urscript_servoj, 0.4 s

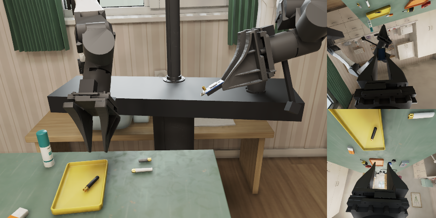R joints 27 32 86 22 105 19, 542 -86 107, 66 5 -75, -5 100 2, 32. L joints -3 7 113 19 17 -57, 450 172 214, 25 -94 -22, 96 22 17, 24. Camera 1003 135 410, -90 -16 -41, -16 99 -4
servoj([0.4742, 0.5624, 1.5022, 0.3877, 1.8325, 0.3343]) # right
rq_move(145) # right
servoj([-0.0605, 0.1221, 1.9766, 0.3244, 0.3018, -1.0012]) # left
rq_move(172) # left

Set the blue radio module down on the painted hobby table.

servoj([0.4642, 0.5816, 1.3970, 0.5101, 1.5029, -0.0065]) # right
rq_move(111) # right
rq_move(178) # left
